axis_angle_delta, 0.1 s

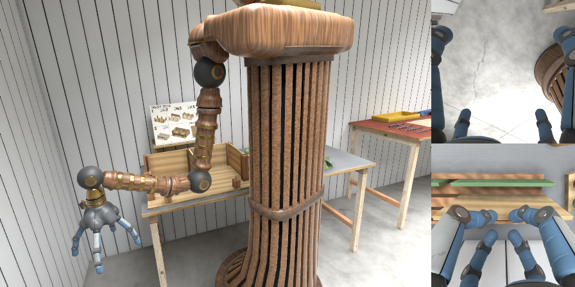R 467 -689 210, 0 0 -100, 91 41 0, 33, tips 0 -26 179, 26 0 179, 0 26 179, -27 0 179. L 160 719 80, 0 0 -100, 89 -45 0, 195, tips 0 110 179, 110 0 179, 0 -110 179, -110 0 179. Base. Camera -696 828 683, 76 -58 -30, -62 -78 -7

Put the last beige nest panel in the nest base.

right position: -0.1 0.0 -0.5; gripper: 3.3; index: 0.0 0.0 0.0; middle: 0.0 0.0 0.0; ring: 0.0 0.0 0.0
base: 0.0 0.0 0.0
